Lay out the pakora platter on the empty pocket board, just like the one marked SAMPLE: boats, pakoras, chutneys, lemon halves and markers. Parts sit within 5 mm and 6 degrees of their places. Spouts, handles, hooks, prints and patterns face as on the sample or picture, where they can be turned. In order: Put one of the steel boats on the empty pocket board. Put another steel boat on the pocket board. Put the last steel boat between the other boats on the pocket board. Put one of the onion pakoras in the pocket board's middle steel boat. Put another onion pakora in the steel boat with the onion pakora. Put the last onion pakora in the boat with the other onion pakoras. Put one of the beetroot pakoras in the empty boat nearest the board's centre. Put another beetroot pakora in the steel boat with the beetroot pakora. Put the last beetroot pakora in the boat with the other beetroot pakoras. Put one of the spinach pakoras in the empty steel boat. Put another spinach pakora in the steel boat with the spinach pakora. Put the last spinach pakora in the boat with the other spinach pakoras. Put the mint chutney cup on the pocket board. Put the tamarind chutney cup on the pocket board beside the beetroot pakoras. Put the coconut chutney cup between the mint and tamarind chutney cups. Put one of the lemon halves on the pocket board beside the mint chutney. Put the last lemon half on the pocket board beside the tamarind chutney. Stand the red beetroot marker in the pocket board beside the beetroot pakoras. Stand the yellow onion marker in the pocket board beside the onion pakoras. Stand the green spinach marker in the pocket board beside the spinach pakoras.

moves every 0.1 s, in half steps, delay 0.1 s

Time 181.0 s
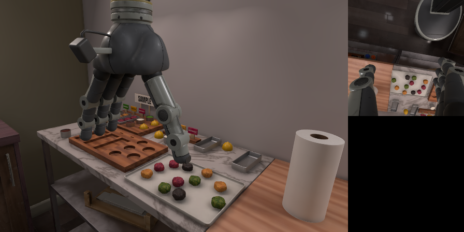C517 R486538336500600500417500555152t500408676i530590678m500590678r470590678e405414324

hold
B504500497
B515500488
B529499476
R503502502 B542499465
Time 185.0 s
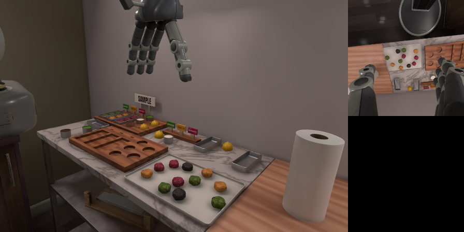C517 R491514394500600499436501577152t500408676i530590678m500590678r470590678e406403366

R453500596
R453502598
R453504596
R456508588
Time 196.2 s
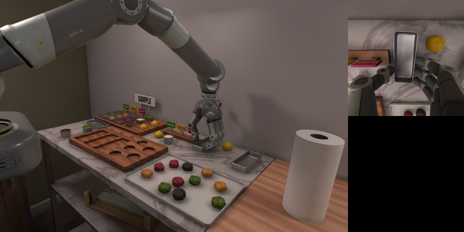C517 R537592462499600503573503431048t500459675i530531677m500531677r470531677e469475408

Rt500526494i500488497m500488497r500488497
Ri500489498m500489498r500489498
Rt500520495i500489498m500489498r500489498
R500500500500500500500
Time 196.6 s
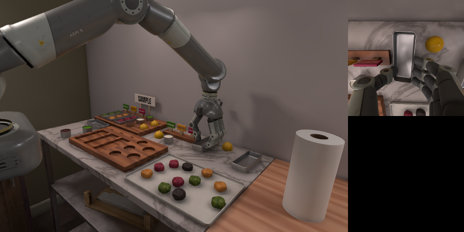C517 R537591462498600504573504431036t500467674i530527677m500527677r470527677e469474407

R500502500t500523493i500487497m500487497r500487497
hold
Rt500525492
hold
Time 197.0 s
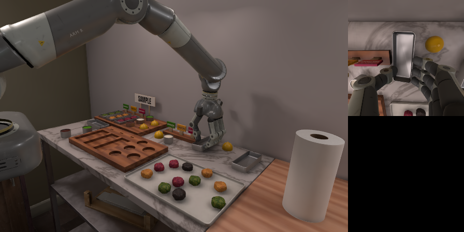C517 R537591462498600505573505431036t500466675i530525677m500525677r470525677e469474407

hold
R500500500500500500500
hold
hold
hold
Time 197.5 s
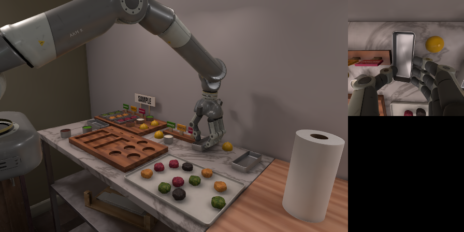C517 R537590462497600505573505431035t500466675i530525677m500525677r470525677e469474407

Ri500490497m500490497r500490497
Rt500512497i500495499m500495499r500495499
Rt500499500i500500501m500500501r500500501
Rt500498500i500502500m500502500r500502500
Rt500497500i500503500m500503500r500503500
Rt500496500i500504500m500504500r500504500
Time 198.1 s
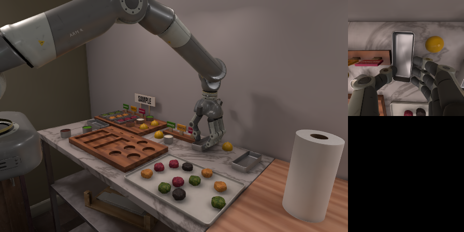C517 R537590462498600505573505431038t500465675i530526678m500526678r470526678e469474407

Rt500490500i500512500m500512500r500512500
Rt500486500i500514500m500514500r500514500
Rt500485500i500512500m500512500r500512500
Rt500488500
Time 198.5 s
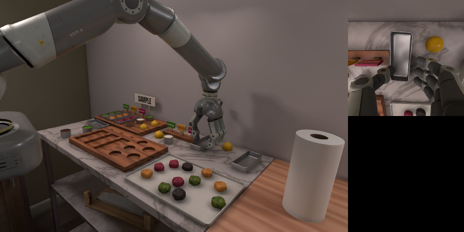C517 R537590462498600505573505431060t500455675i530538678m500538678r470538677e469474407

Rt500492501
Rt500502501r500502501
Rt500507501
Rt500508500
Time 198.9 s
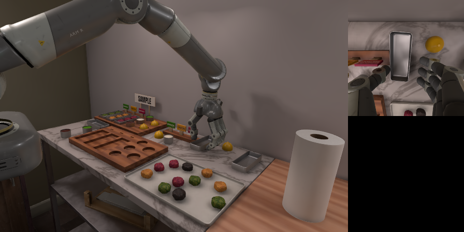C517 R537591462498600505573505431071t500448676i530542678m500542678r470543678e469474407

hold
hold
hold
R500502500
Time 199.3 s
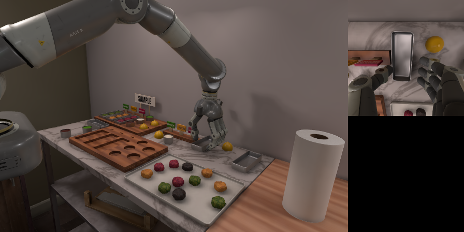C517 R537591462498600505573505431065t500454676i530542678m500542678r470543678e469474407

R500512496
R500516494
R500494494
R495472496498500499500t500501500
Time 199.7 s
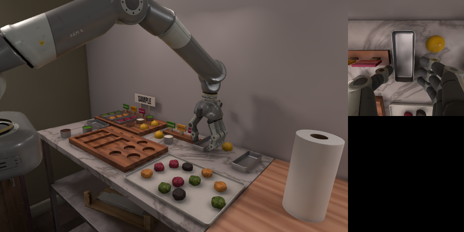C517 R537592462498600505573505431065t500454676i530542678m500542678r470543678e470475407

R482472502493500497500
R471488504489500494500
R479500505
R493500502
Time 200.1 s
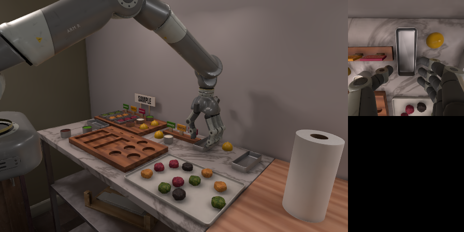C517 R534588462500600501573501431064t500454676i530542678m500542678r470543678e465470408

hold
hold
hold
hold
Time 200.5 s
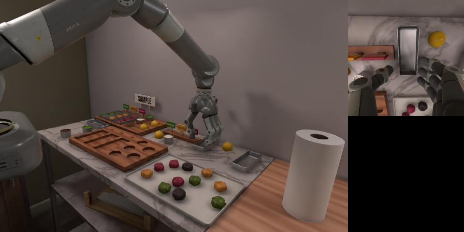C517 R533588462500600500573500431064t500454676i530542678m500542678r470543678e465470409

R506506496499494502500
R512514496499490502500
R510524497500492500500
R503530499
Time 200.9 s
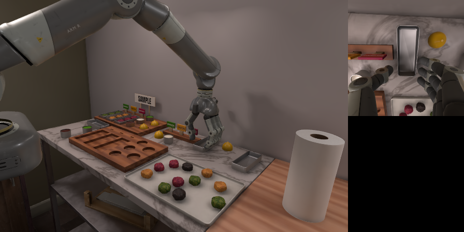C517 R535590461500600500576500435064t500455676i530542678m500542678r470543678e467472409

R498522499
Rt500504500i500496500m500496500r500496499
R500500500t500512500i500488500m500489500r500488499
R500502500t500512500m500489501r500488500
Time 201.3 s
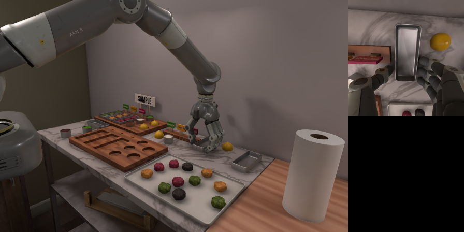C517 R535594461500600500576500435063t500455676i530542678m500542678r470543678e467474409

Rt500503500i500500501m500500501r500499500
Rt500509497i500498499m500498499r500498499
Rt500519494i500492498m500492497r500493498
Rt500526492i500486496m500486496r500487497
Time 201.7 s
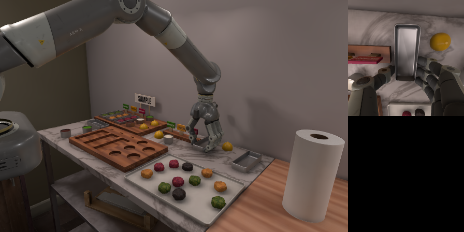C517 R535594461500600500576500435053t500461676i530536678m500537678r470537678e467474409

hold
Rt500526493i500484497m500484497r500485497
R500496500
R500476500
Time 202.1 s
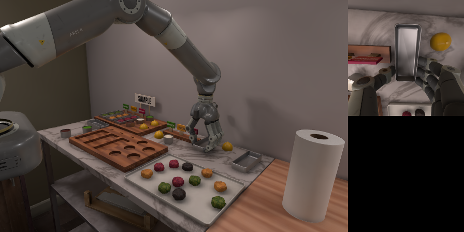C517 R535594461500600500576500435050t500463675i530535678m500536678r470536678e467474410

R498450499
R487424501
R473412503
R449418504
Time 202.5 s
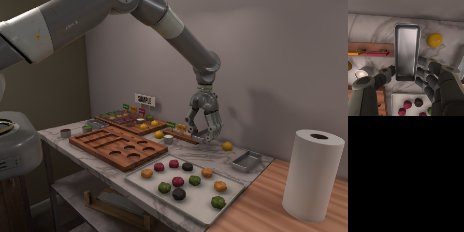C517 R532579461500600500576500435050t500463675i530535678m500535678r470536678e462465407

R425436506
R407462510
R398484511
R394498509e450458490
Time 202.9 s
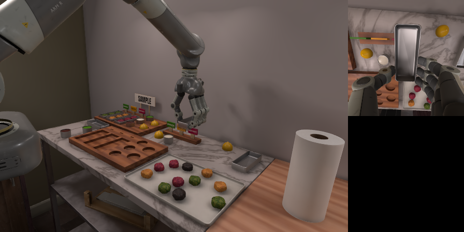C517 R516570463500600500576500435050t500463675i530535678m500535678r470536678e452454405

R394500509e453462489
R396500510
R396500510499498502500
R394500509
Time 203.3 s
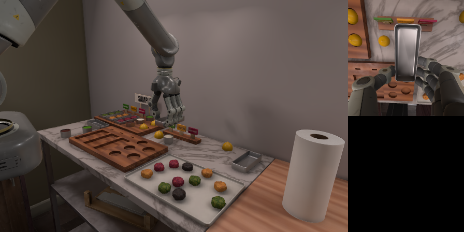C517 R492570465500600500576500435050t500463675i530535678m500535678r470536678e441445403

R394498509
R396498510
R396500510
R395500508
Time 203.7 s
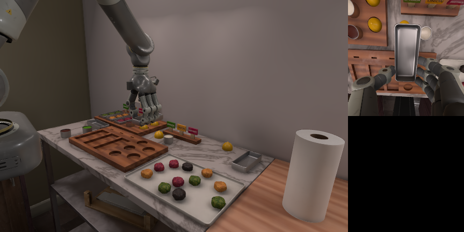C517 R469570467500600500577500436050t500463675i530535678m500535678r470536678e430439401

R394500509
R394500509
R396500510
R396498510
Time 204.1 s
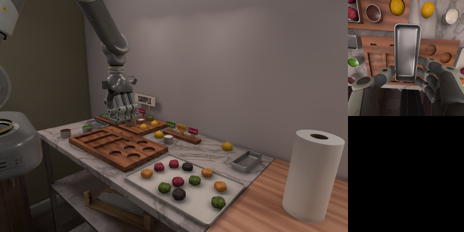C517 R442570469500600500577500436050t500463675i530535678m500535678r470536678e417435400

R394500509
R397510508
R401522508
R416546507
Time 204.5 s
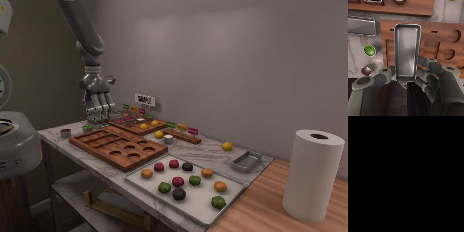C517 R422571471500600500577500436050t500463675i530535678m500535678r470536678e412434400

R436564506
R464562504
R487548501
R498524499
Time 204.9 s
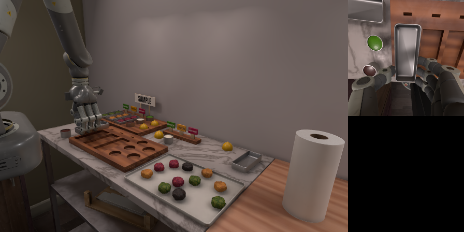C517 R410584472500600499577500436050t500463675i530535678m500535678r470536678e409437409

hold
R500498500500498500500
hold
hold
